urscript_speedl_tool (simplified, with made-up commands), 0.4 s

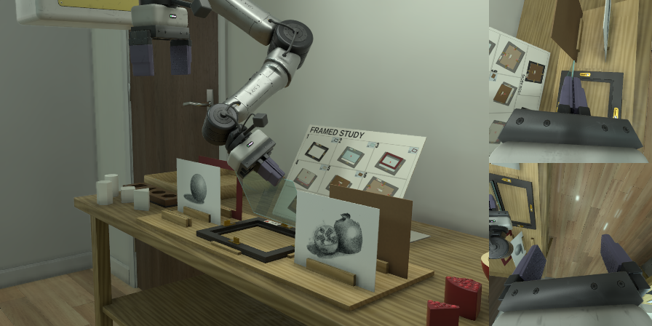R -142 -10 963, 3 100 1, -49 2 -87, 94. L 69 221 1163, 72 63 -31, -67 50 -55, 1. Base. Camera 1140, 0 16 99, 100 0 0

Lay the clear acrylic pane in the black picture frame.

right: speedl(in_tool([0.000, 0.000, 0.000, 0.00, 0.00, 0.00]), a=5)
right: rq_move(0)
left: speedl(in_tool([-0.024, 0.016, 0.023, 0.00, 0.00, 0.00]), a=5)
left: rq_move(255)
set_base([0.000, 0.000, 0.000])
